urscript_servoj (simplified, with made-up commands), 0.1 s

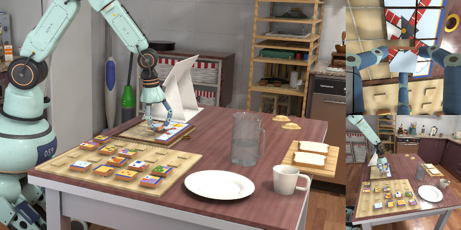R joints -11 16 115 -1 29 52, 436 97 59, 14 5 -99, 77 -64 8, 52, tips 0 -35 146, 30 18 146, -28 16 146. Torso joints 176. Base. Camera 852 -1445 527, -22 94 -26, 97 23 4
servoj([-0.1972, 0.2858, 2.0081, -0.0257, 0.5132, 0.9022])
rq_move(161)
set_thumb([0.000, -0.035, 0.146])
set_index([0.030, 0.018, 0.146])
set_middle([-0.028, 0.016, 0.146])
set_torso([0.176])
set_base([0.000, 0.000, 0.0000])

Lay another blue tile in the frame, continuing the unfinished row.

servoj([-0.1989, 0.2883, 2.0247, -0.0192, 0.4737, 0.8994])
rq_move(187)
set_thumb([0.000, -0.030, 0.145])
set_index([0.024, 0.012, 0.144])
set_middle([-0.023, 0.013, 0.145])
